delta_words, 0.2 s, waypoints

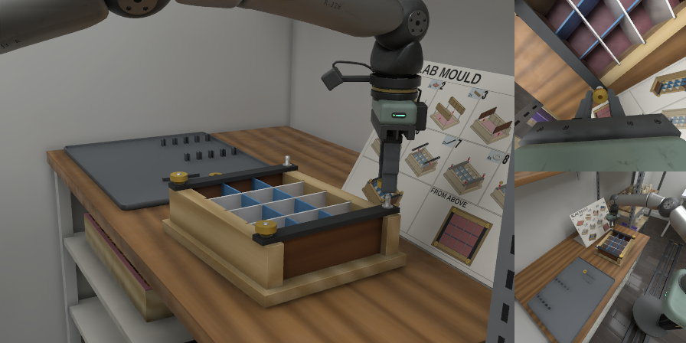R 192 272 876, 0 100 0, 7 0 100, 27. Base. Camera 400, 0 29 96, 100 -2 0

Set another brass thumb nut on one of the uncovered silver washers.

R right 4 down 8 near 1 ccw 5 close 27 B500500500
